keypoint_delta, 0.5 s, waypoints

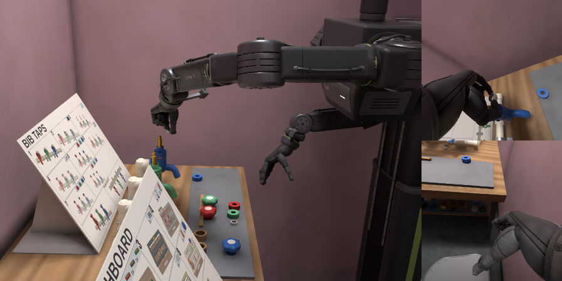R 231 595 1328, 8 84 -53, -88 31 36, 81, tips 13 -10 103, 18 89 104, 3 90 105, -11 90 102, -24 88 86. L -109 400 1194, 0 100 0, 45 0 -89, 6, tips 15 -25 90, 16 -50 91, 5 -38 53, -9 -35 47, -18 -35 43. Camera 570, 1 33 94, 100 -3 0

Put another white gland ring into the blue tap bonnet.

R500500500500500500500500500 L474494490499499505502499493t500496498i500504498m500500500r500501500l500500500
